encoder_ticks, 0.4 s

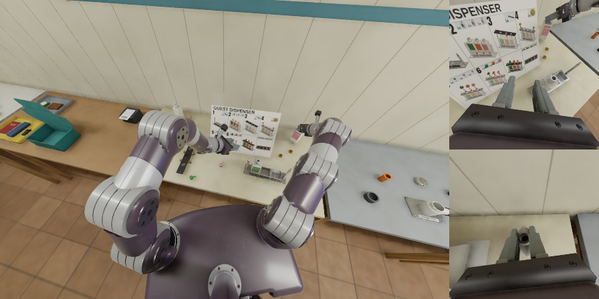R joints 44 73 2 61 83 23 73, 600 -592 998, 71 -14 -69, -19 -98 0, 22. L joints -26 21 45 90 126 35 25, 470 -125 1077, 37 -69 -61, -88 -48 0, 37. Torso joints 845. Base. Camera 15 -13 1709, 56 -8 -82, -14 -99 0
2551,2880,2065,2741,2998,2313,2878,22,1755,2290,2561,3067,3480,2444,2331,37,845,0,0,2048

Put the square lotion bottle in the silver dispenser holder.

2586,2641,2265,2963,3216,2412,2502,0,1755,2291,2560,3066,3480,2444,2332,37,845,0,0,2048
